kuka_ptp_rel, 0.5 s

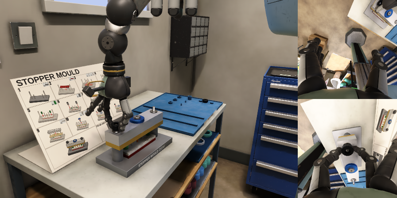R joints 98 -10 -132 73 -50 19 -153, 542 51 143, 0 -1 -100, 86 -51 1, 26, tips 0 -22 146, 23 104 128, 0 21 150, -23 103 128. L joints 151 50 -125 136 -74 36 -100, 372 242 446, 0 0 -100, 0 -100 0, 126, tips 0 76 145, 23 -74 147, 0 -74 147, -23 -74 147. Torso joints 927. Base. Camera 355 640 418, 15 -94 -31, -99 -15 1

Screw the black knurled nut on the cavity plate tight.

R: PTP_REL {A1 -1.40, A2 0.86, A3 2.50, A4 -1.05, A5 -2.99, A6 -1.32, A7 9.68}
R: GRIP(11.1)
R: SET_thumb({thumb_x 0.0, thumb_y 1.4, thumb_z -1.0})
L: PTP_REL {A1 -0.09, A2 -0.13, A3 0.01, A4 -0.11, A5 0.05, A6 -0.01, A7 0.01}
